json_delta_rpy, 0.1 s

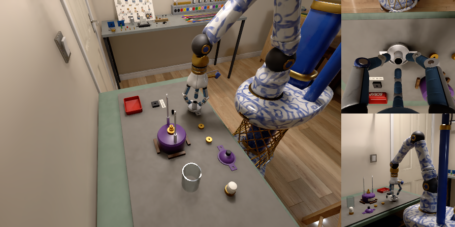R 418 -109 80, 1 -1 -100, 70 71 0, 40, tips 0 -28 146, 24 14 147, -24 14 147. Base. Camera 804 342 567, -35 -62 -70, -86 51 -2

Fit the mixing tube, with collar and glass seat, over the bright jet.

{"arm": {"position": {"x": -0.2, "y": -0.1, "z": -3.3}}}
